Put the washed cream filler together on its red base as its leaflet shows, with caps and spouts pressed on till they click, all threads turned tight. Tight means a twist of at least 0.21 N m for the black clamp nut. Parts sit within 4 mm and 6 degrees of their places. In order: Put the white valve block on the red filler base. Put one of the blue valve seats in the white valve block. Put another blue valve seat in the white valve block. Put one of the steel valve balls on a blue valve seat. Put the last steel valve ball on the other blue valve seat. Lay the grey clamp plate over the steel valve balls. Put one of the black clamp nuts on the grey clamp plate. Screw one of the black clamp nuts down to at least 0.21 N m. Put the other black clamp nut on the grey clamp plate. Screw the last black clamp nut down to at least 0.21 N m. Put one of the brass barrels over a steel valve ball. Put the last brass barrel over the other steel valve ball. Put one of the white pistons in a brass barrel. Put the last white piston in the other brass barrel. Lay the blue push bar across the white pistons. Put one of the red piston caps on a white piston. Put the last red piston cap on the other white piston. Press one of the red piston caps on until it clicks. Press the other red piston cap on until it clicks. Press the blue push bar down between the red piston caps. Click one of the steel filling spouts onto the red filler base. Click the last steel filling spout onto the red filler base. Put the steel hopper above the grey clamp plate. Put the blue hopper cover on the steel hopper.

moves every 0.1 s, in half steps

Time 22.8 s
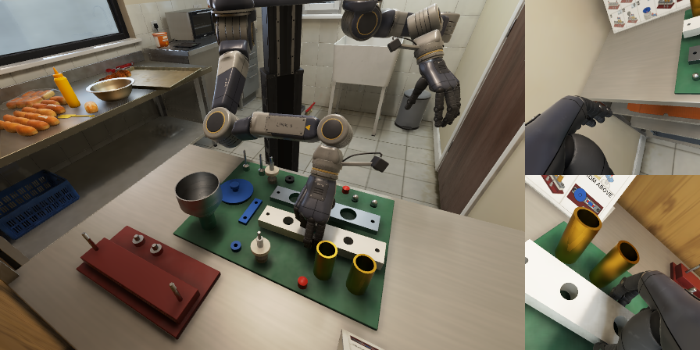C539 R527617337500600500454500411048t515516625i524579625m506579625r490542556l478542551e471577399 L612578407500600500475500597096t515512623i521394624m504394625r487393622l472396602e655539492

hold
hold
R499496502e489476483
Re481452467
Re480438462
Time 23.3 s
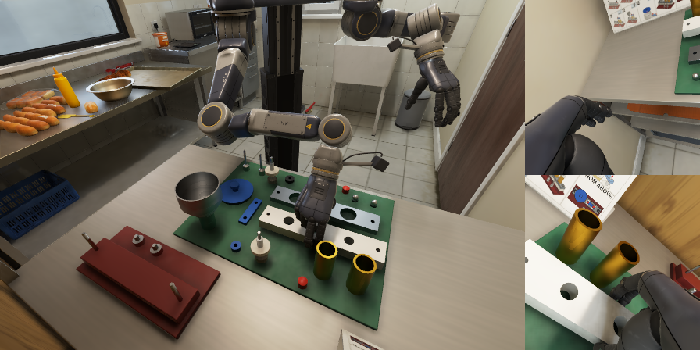C539 R528617337500600500454500411048t515516625i524579625m506579625r490542556l478542551e469572395 L612578407500600500475500597096t515512623i521394624m504394625r487393622l472396602e655539492

Re484434462
Re488430464
Re495428468
Re500426470
Re508424472
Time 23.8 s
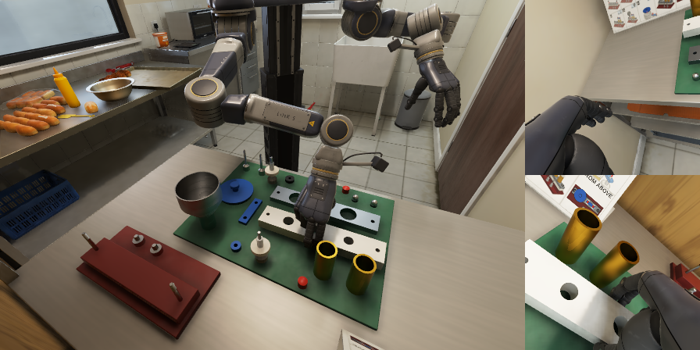C539 R528617337500600500454500411048t515516625i524579625m506579625r490542556l478542551e466553386 L612578407500600501475500597096t515512623i521394624m504394625r487393622l472396602e655539492

Re513422475
Re518420480
Re526428485
Re520458493
hold
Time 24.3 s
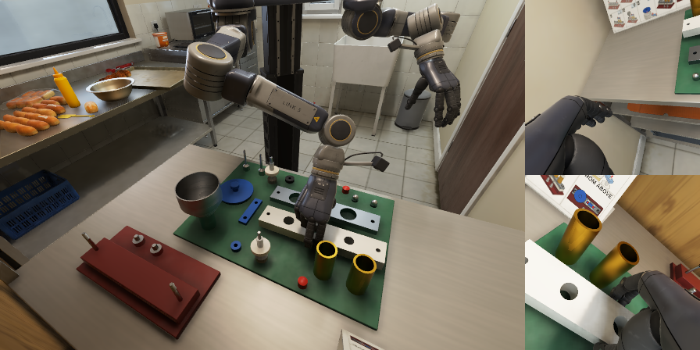C539 R528617337500600500454500411048t515516625i524579625m506579625r490542556l478542551e470535382 L612578407500600501475499597096t515512623i521394624m504394625r487393622l472396602e655539492

hold
hold
R497482501
R499466502
R497442501e492464498
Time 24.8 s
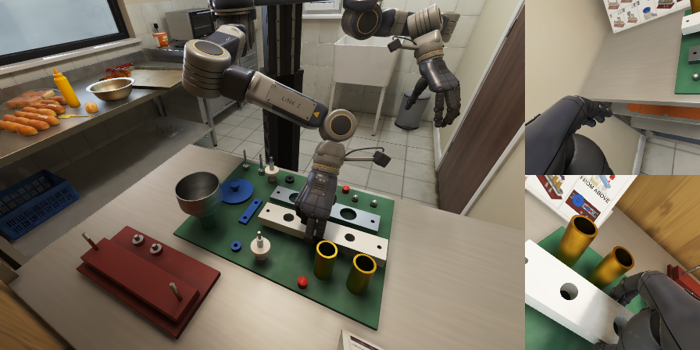C539 R528613337500600500454500411048t515516625i524579625m506579625r490542556l478542551e469534381 L612579406500600501475500597096t515512623i521394624m504394625r487393622l472396602e655539492

R496424503e491454500
R493412501e485452503
R488408501e481450506
R480408499e475452509
R475408496e471454512
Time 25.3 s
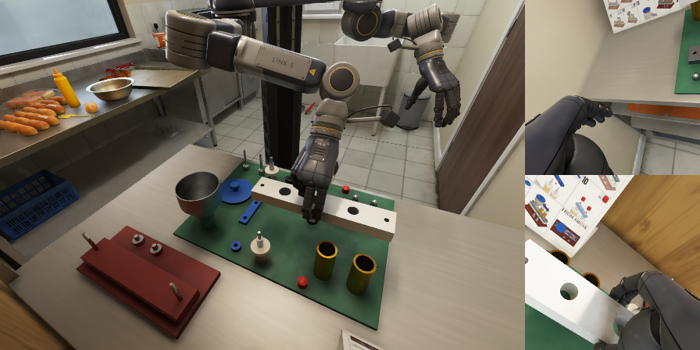C539 R525590337500600500454500411048t515516625i524579625m506579625r490542556l478542551e464520383 L612579407500600501475500597096t515512623i521394624m504394625r487393622l472396602e655539492

R464412492e465456515
R452418488e457456520
R437428487e450460525
R425440483e444472529
R412458478e435498529
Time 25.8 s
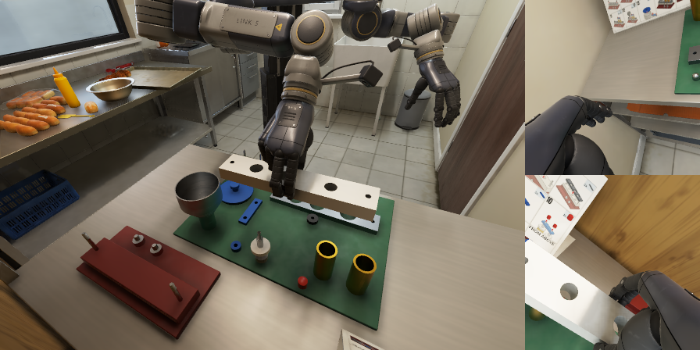C539 R509571332500600500454500411048t515516625i524579625m506579625r490542556l478542551e451510389 L612579407500600500475500597096t515512623i521394624m504394625r487393622l472396602e655539492

R404476476e429518530
R398492475e432538529
R398500475e437540532
R396504474e445528534
R398502475e451514537
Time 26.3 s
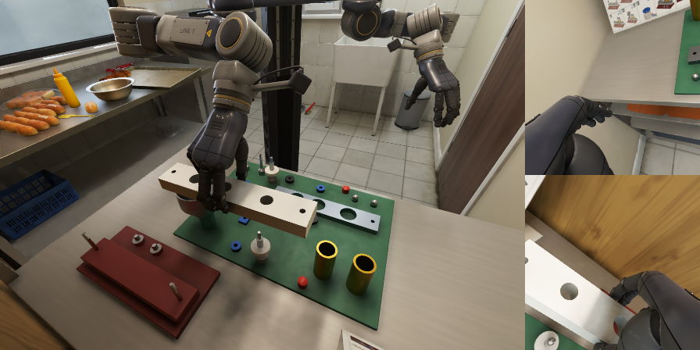C539 R481571324500600500454500411048t515516625i524579625m506579625r490542556l478542551e433517398 L611578406500600501475500597096t515512623i521394624m504394625r487393622l472396602e655539492

R398502475e459510535
R398504475e464510533
R398504475e471510528
R400502476e475512525
R400502476e480514521
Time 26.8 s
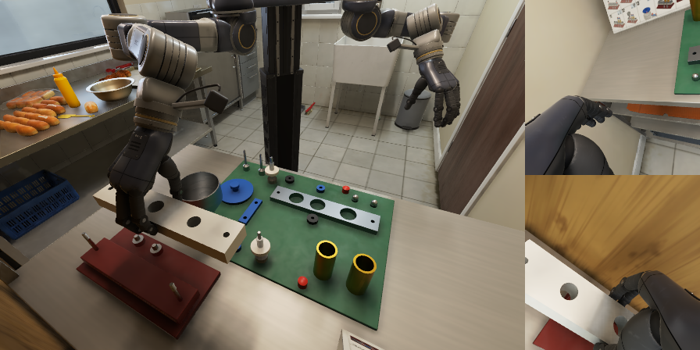C539 R455573318500600501454501411048t515516625i524579625m506579625r490542556l478542551e423520407 L611578406500600501475500597096t515512623i521394624m504394625r487393622l472396602e655539492

R400502476e484512517
R408506478
R421510482
R449514489
R477514497
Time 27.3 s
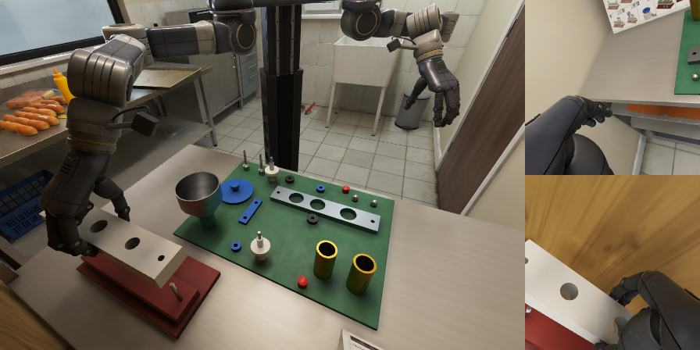C539 R432577311500600500454501411048t515516625i524579625m506579625r490542556l478542551e420525411 L611578406500600501475500597096t515512623i521394624m504394625r487393622l472396602e655539492

R495506502
hold
R503494504
hold
hold
Rt500525494m500486496r499501500
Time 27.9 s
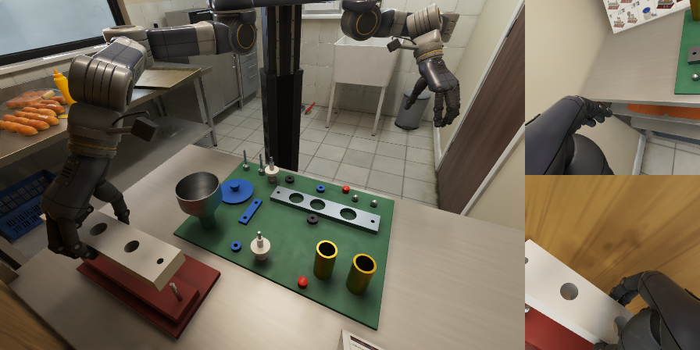C539 R432578311500600500454500411048t515516625i524579625m506579625r490542556l478542551e420526411 L611578406500600501475500597096t515512623i521394624m504394625r487393622l472396602e655539492

R503494504
R504492505
Rt502526494i499487498
hold
hold
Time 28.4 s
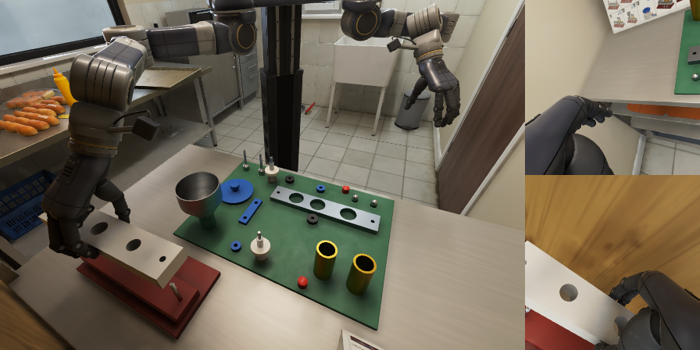C539 R432578311500600500454500411048t514515624i524579625m506579625r489543556l478542551e420526411 L611578406500600501475500597096t515512623i521394624m504394625r487393622l472396602e655539492

R499504506500502500500
R495516509
R488534514499502502500e494512506
R483546518e492516511
R480552521499502502500e492524511
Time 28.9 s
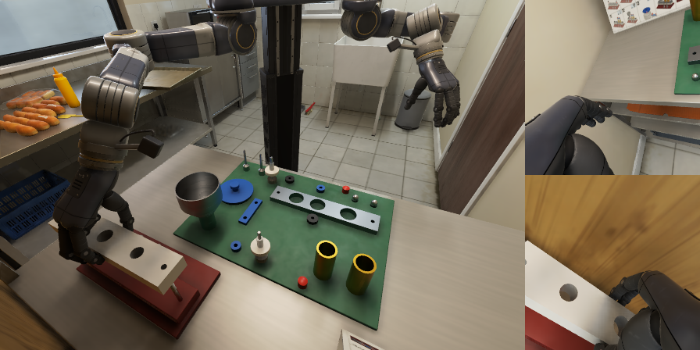C539 R429588314499600500452500412048t514515624i524579625m506579625r489543556l478542551e418529413 L611578406500600501475500597096t515512623i521394624m504394625r487393622l472396602e655539492

R482550520e492530514
R491536513e496518507
R496522507
R499508506500502500500
hold
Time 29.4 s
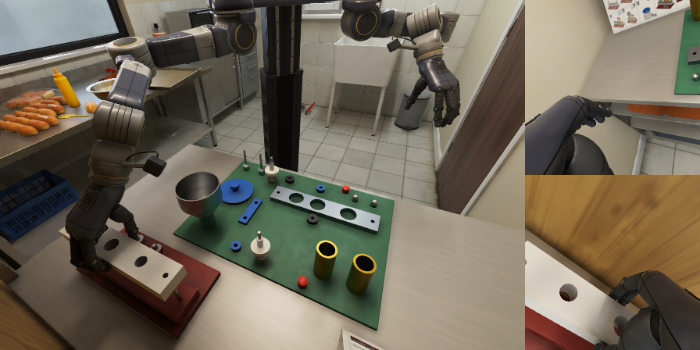C539 R427596316499600500451499413048t514515624i524579625m506579625r489543556l478542551e417534415 L611578406500600501475500597096t515512623i521394624m504394625r487393622l472396602e655539492

hold
hold
R502498501t503527494m500485496
R502502501500498500500
R501504503
R501504503
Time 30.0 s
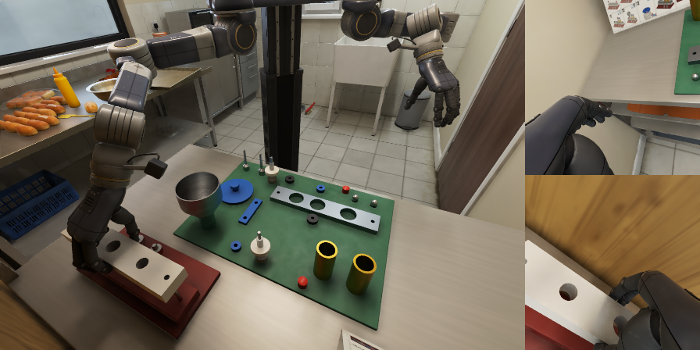C539 R427597316499600500452500412048t515515624i524579625m507579625r489543556l478542551e417535415 L611578406500600501475500597096t515512623i521394624m504394625r487393622l472396602e655539492

R501504503
R501502503
hold
hold
hold
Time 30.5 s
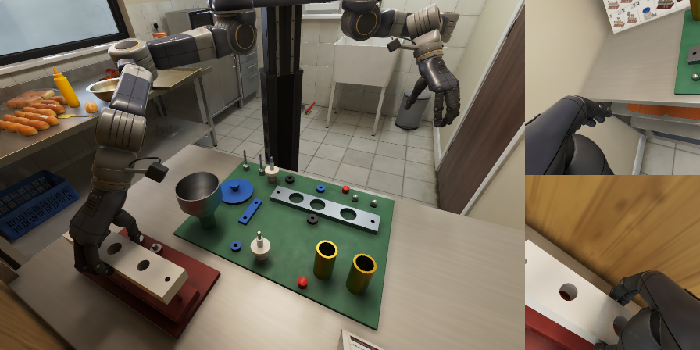C539 R427599316499600500452500412048t515515624i524579625m507579625r489543556l478542551e417536415 L611578406500600501475500597096t515512623i521394624m504394625r487393622l472396602e655539492

R501504503
R501514503
R503526504
R501532503
R501538503
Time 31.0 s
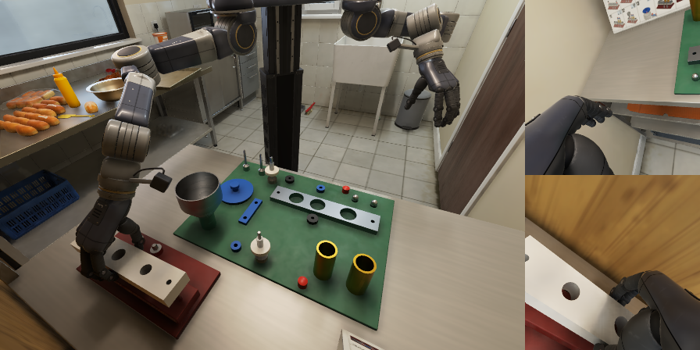C539 R426605316499600499452499412048t515515624i524578625m507578625r489543556l478542551e418539415 L611578407500600500475500597096t515512623i521394624m504394625r487393622l472396602e655539492

R503542504e508518493
R503550504t503529494i499487498e508518493
R503554504t502523496i499489499m499489498e507520495
R501542503t501508499i500496500m500496500
Rt500499500i500500499m500499500
